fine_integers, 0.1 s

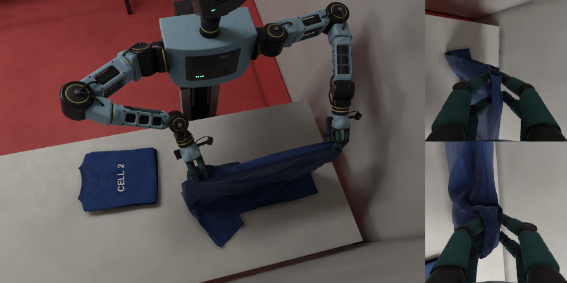R 465 -117 340, 69 22 -69, 72 -7 69, 0, tips 18 -8 132, 19 7 133, -19 7 132, -19 -5 132. L 466 422 339, 71 -8 -70, 71 0 71, 0, tips 19 5 132, 19 -10 132, -19 0 129, -19 14 130. Base. Camera 740 -188 1362, -36 13 -93, 23 97 5
46532,-11674,34044,18149,18542,9840,0,1789,-827,13203,1857,717,13256,-1857,731,13221,-1857,-458,13174,46555,42175,33943,17622,17086,6552,0,1884,479,13189,1857,-968,13237,-1857,36,12877,-1857,1362,12967,0,0,0

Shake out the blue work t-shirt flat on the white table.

46672,-11693,34004,18146,18542,9821,0,1858,1943,11419,1857,-3227,10281,-1857,-3042,10332,-1857,3175,10271,46662,42263,33962,17619,17085,6550,0,1854,-2232,11476,1857,2973,10363,-1857,2889,10547,-1857,-1757,11065,-13,3,0
